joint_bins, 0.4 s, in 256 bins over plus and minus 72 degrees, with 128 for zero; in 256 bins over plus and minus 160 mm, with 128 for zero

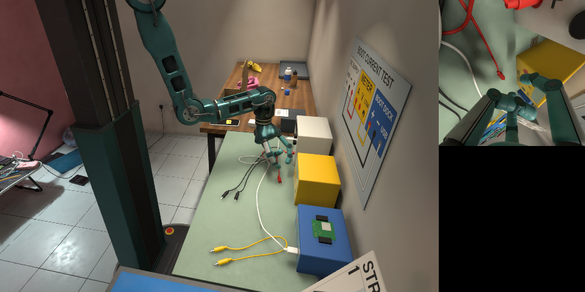R joints -31 8 90 -3 -97 72, 458 111 59, 51 -45 -73, 55 -48 68, 37, tips 0 30 107, 22 13 153, -22 13 153. Torso joints 773. Base. Camera 447 -690 629, -22 81 -54, 97 25 -2

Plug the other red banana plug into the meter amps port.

133 129 126 132 128 132 63 128 128 128 128 128 128 128 128 128 128 128 128 128
